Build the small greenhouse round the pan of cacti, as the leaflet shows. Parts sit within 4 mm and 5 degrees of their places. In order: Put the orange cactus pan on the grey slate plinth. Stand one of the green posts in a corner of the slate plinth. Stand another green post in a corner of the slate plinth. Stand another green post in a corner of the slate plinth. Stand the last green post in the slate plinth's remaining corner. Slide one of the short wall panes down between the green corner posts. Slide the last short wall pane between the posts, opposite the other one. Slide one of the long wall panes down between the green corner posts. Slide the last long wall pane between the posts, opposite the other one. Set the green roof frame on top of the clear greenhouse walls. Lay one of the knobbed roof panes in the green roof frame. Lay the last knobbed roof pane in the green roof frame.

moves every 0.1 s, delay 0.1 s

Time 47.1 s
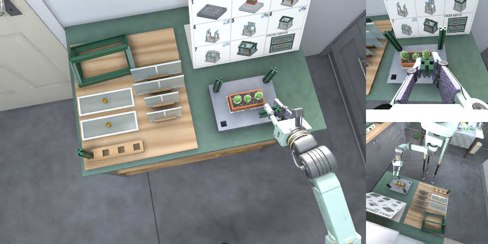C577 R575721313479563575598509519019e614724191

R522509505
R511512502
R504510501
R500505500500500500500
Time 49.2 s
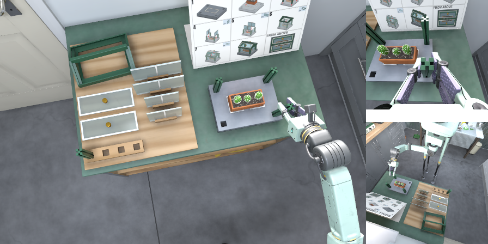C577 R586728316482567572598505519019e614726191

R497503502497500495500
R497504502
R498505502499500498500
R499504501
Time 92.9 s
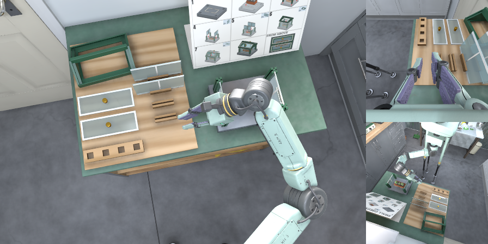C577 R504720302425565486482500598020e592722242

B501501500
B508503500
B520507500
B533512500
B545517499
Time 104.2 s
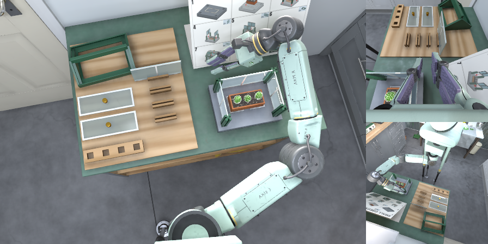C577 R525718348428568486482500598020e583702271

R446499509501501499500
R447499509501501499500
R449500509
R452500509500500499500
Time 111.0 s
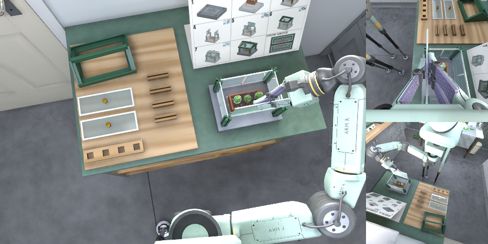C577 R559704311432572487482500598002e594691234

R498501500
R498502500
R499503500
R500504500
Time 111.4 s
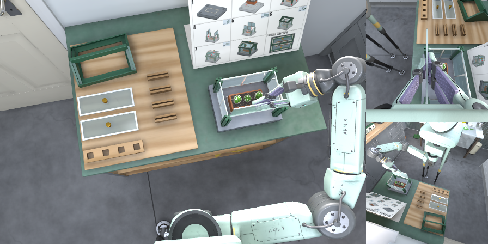C577 R559705311432572487482500598002e594692234

R500504500
R500503500
hold
hold
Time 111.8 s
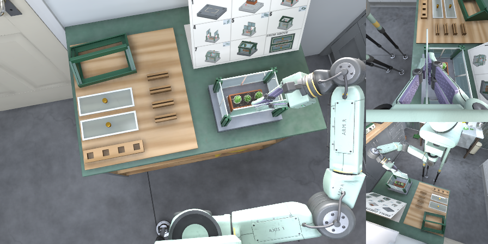C577 R559706311432572487482500598002e595693234

hold
R501504500
R502509500500500501500
R502518500500500502500
R502525500500500502500
R501530500e503514494
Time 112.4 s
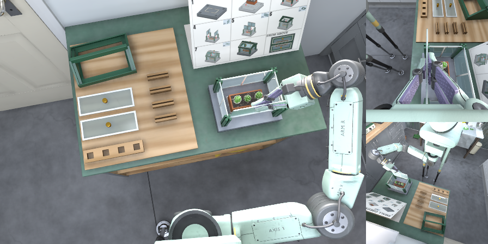C577 R559711311431571487482500598002e595696233

R500532500
R500529500
R500525500
R501518500
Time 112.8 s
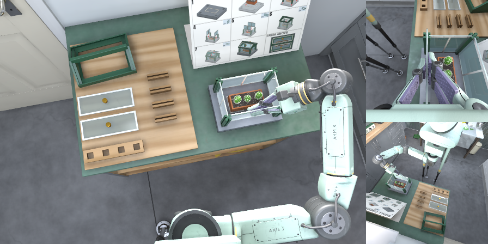C577 R559724311430571487482500598002e597703231

R500511500
hold
R500501500
hold
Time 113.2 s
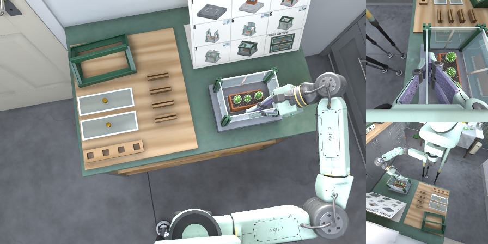C577 R560729311430571487482500598002e597707231

hold
R500501500500500500514
hold
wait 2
R500499500
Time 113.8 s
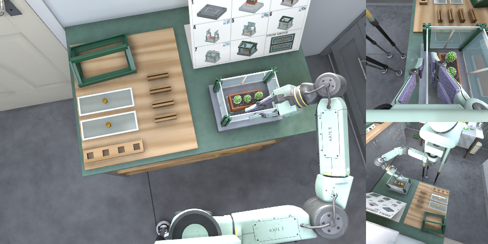C577 R560730311430571487482500598017e597707231

hold
hold
hold
R500494500
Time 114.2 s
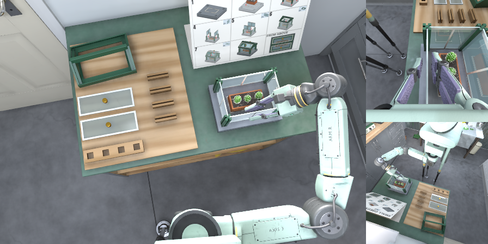C577 R560729311430571487482500598020e597707231

R500487500
R500476500
R499468500e497479503
R493470503e497482506
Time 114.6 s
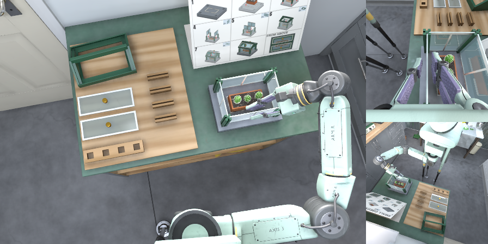C577 R560724311430571487482500598020e597704231

R485479507e497489509
R474491512e497494513
R463499517500499500500e496497517
R456504520e495498522
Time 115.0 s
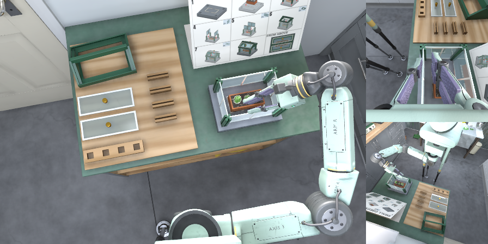C577 R553714314431571487482500598020e595698235

R453506521e494499524
R451505522500499501500e492498527
R451505523e490498530
R452506522e489498530
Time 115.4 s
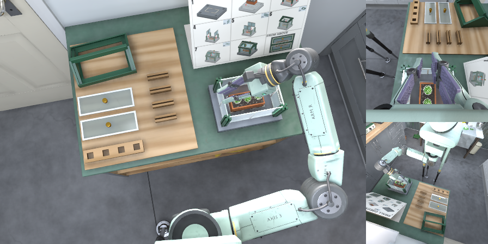C577 R533716323431571486480500598020e593697246

R451506522e487498531
R451506522501499500500e484498534
R451506523e482498534
R451505523e480498534
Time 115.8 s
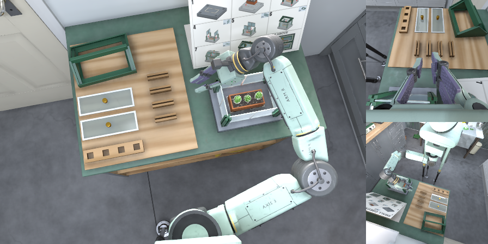C577 R512718333431571484478500598020e587696261

R452505523500500501500e477498534
R452506523
R452506522501499500500
R452505522
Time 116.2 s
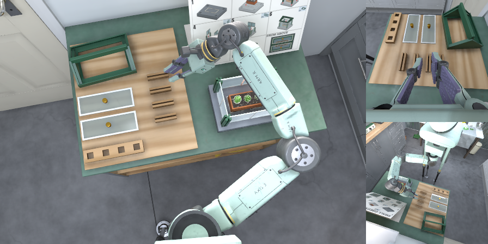C577 R491721343431570483477500597020e577695276

R452505523
R451506523500500501500
R452506523e463499528
R452506523
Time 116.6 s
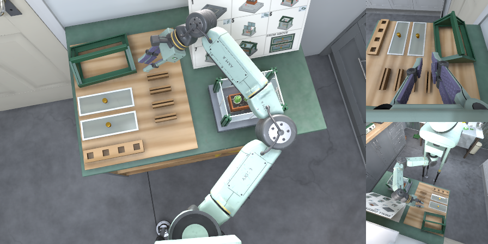C577 R469723353431570482476501597020e562695291

R452505523501499500500
R452506522
R453506522
R457505521
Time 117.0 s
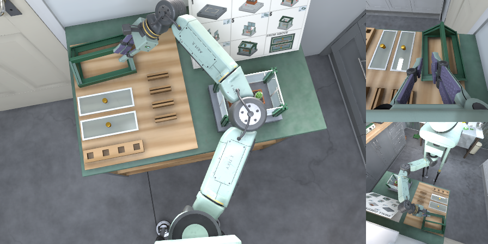C577 R448725363431570481474501597020e543696302

R464505518501500500500
R474504513
R485503508
R493501504
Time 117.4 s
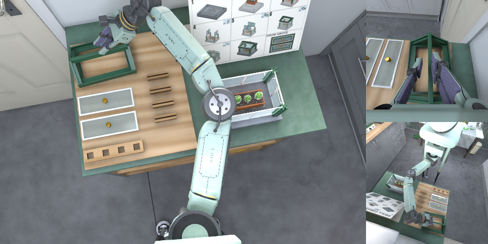C577 R432727370431570481473500596020e525698308

hold
R501500500500500500500
R501500500
hold
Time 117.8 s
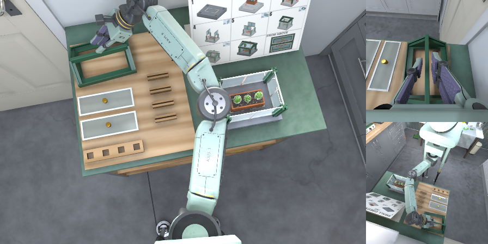C577 R430727371431570481474500596020e522698309

hold
R498503500500500500516
R495506499
R492513498
R490518497
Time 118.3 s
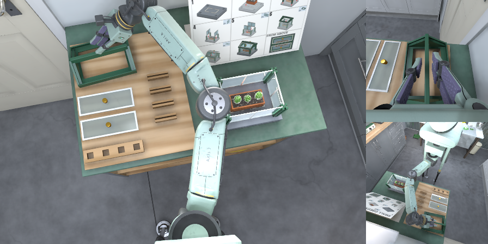C577 R429728371431570481474500596026e522699309

R492522498
R495522499
R498517500
R500511500
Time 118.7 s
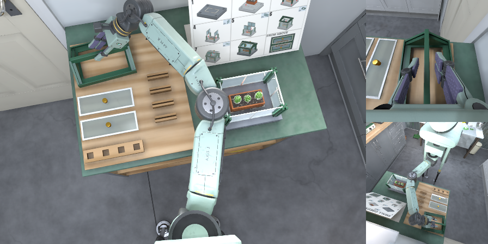C577 R426737370431570481473500596036e522703310

R500505500
R500501500
hold
hold
R500499500500500500464
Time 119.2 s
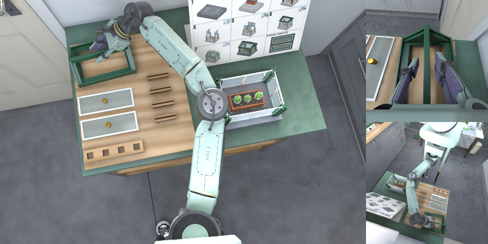C577 R426740370431570481473500596036e522705310

hold
R500500500
hold
hold
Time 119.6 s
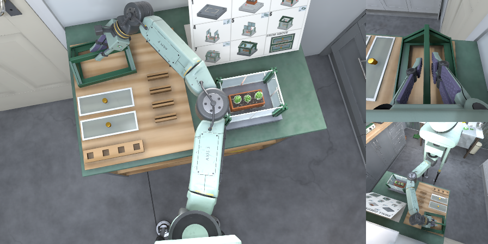C577 R426740370431570481473500596017e522704310

hold
hold
hold
R500497500
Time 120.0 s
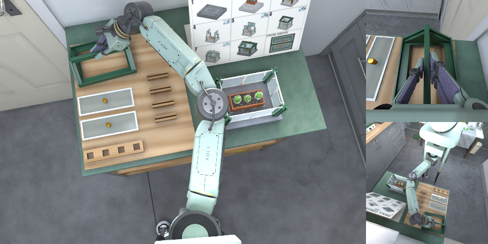C577 R426740370431570481473500596012e522705310

R500491500
R500478500
R500465500e494480498
R500454499e492476497
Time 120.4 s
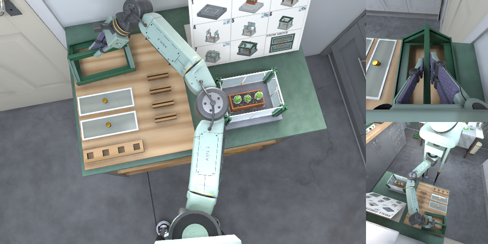C577 R426734370431570481474500596012e521702310

R500448499e488475497
R503447499e489475495
R508446497e492474494
R519454494e507478492
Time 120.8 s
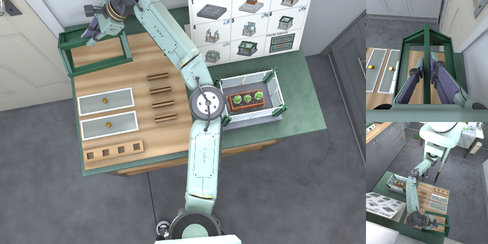C577 R427712370432570481473500596012e517691308

R533464490e526482490
R544478487
R549489485499501501500
R552496484
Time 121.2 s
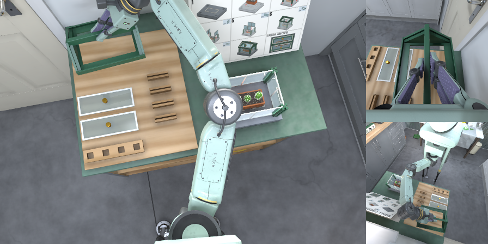C577 R442698365431570482474500597012e527683304

R552499483
R552500483500500500500
R553500483500501500500e543499477
R553499483e539499475
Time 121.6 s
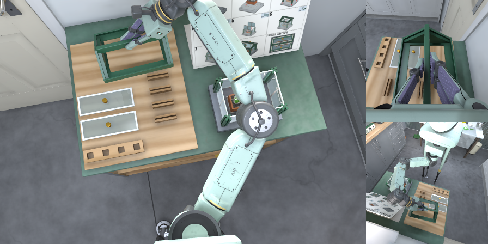C577 R465697357430570483476499597012e549684295

R554499483
R554500484499501499500
R553499484
R552499483500500500500
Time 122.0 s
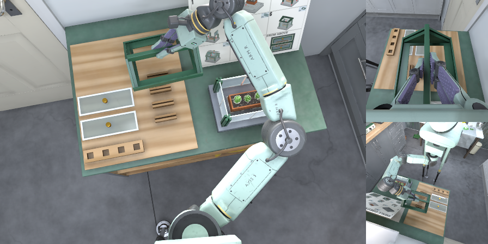C577 R488697350431570484478500598012e565684284

R554500483e527504472
R554500484500501500500e524503473
R552499484e520504475
R553499483499501500500e518504476
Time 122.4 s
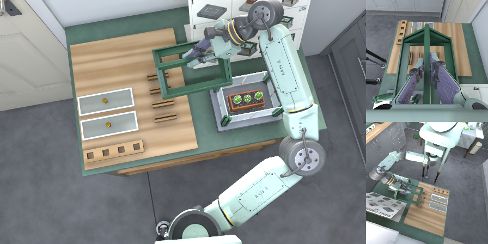C577 R511697342430570485479500598012e577686272

R553499483e516504477
R554499484500501500500e515505477
R553500484e513505478
R553500484e510503481
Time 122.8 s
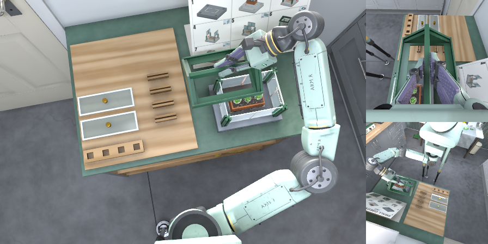C577 R534696335430570486481500598012e584688261

R550501484499501500500
R543509486
R531519491
R519523495
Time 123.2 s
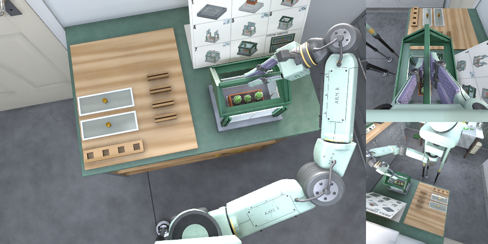C577 R554699328430570487482500598012e589690253

R509520498e504506493
R502511499e501497494
R500504500
hold
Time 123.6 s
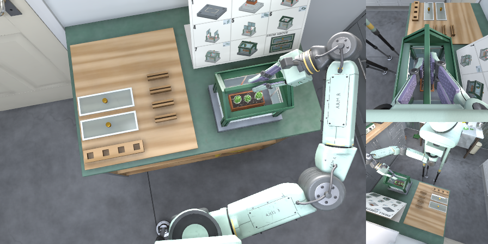C577 R558706327430570486482501598012e591693250

hold
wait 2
R499501500501500499500
R498503499501500498500
R498504499501501498500
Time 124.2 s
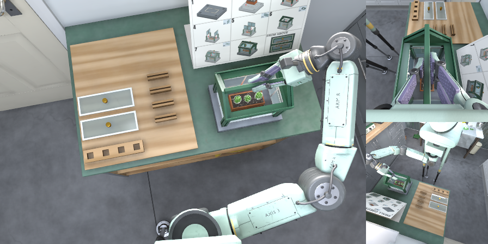C577 R557706327430571487482500598012e591693250

R498504500501501498500
R499504500
R500503500
R502502500
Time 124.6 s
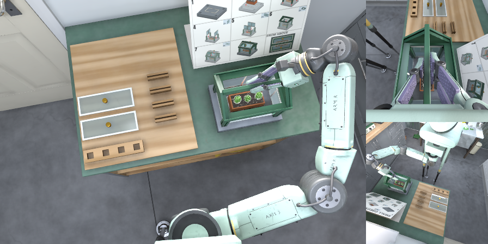C577 R557708327432573488482500598012e591693248

R503501500
R503501500
R502502501499500501500
R501503501499500502500
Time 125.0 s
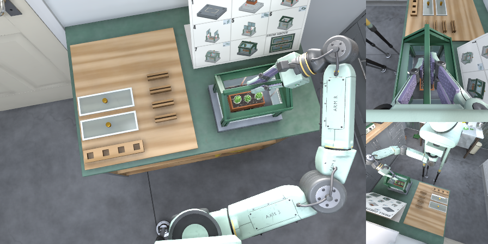C577 R558710327432573488482500598012e591694248

R501504500500500502500
R500503499
R500502500500500501500
R500502500
